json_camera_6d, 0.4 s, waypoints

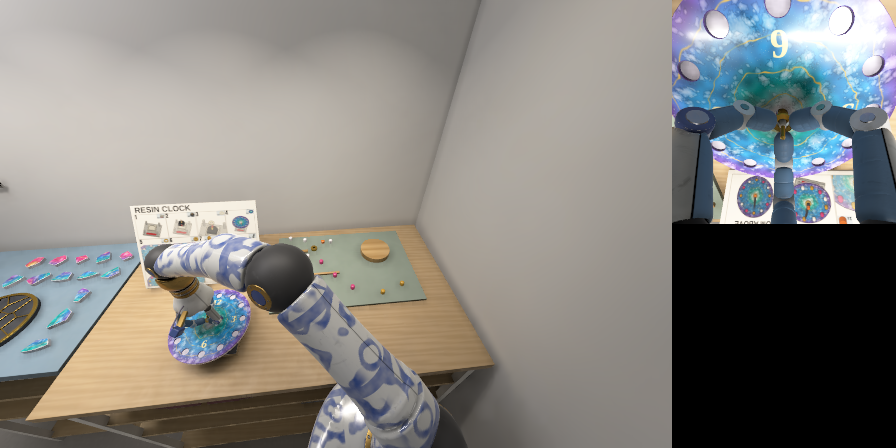R -366 273 643, 0 77 64, -91 -26 31, 14, tips 0 -16 133, 13 7 133, -12 7 133. Base. Camera 705, 0 -77 -64
{"arm": {"position": [-0.366, 0.273, 0.643], "rotation": [-0.406, 0.583, -0.704, -0.914, -0.262, 0.310], "gripper": 0.014, "thumb": [0.000, -0.016, 0.133], "index": [0.013, 0.007, 0.133], "middle": [-0.012, 0.007, 0.133]}, "base": [0.000, 0.000, 0.000]}

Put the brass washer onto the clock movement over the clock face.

{"arm": {"position": [-0.366, 0.275, 0.645], "rotation": [-0.406, 0.583, -0.704, -0.914, -0.263, 0.310], "gripper": 0.000, "thumb": [0.000, -0.013, 0.131], "index": [0.008, 0.004, 0.130], "middle": [-0.008, 0.004, 0.129]}, "base": [0.000, 0.000, 0.000]}
